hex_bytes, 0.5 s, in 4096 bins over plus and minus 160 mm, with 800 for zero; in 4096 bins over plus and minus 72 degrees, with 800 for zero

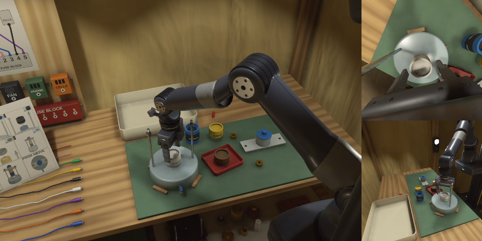R -70 836 835, 0 100 0, 40 0 92, 75. Base. Camera 1761, -3 64 77, 100 5 0

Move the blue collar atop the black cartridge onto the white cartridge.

849C1A69B800800800509800800800
